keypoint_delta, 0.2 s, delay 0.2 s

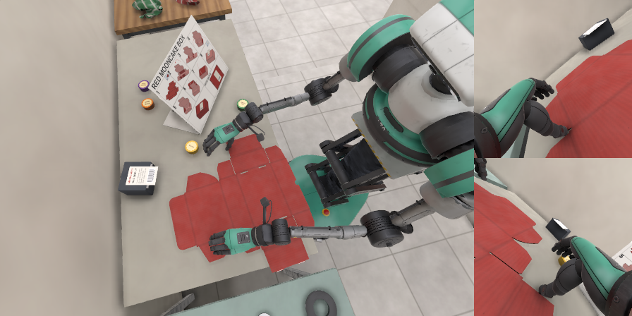R -109 823 404, -39 90 -21, -79 -44 -42, 80, tips 15 -1 124, 21 94 125, 4 94 126, -12 95 122, -28 94 108. L -71 822 51, -45 89 -7, 88 46 12, 79, tips 15 0 125, 21 -94 125, 4 -94 126, -12 -95 122, -27 -92 108. Base. Camera 1639, -3 91 41, 100 3 0

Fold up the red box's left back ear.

R500502500503501502496497498t499496499i500500500m500500500r500500500l500502499 L500503500505502501495497500t502505499i500500500m500500500r500500500l499497498 B412493460
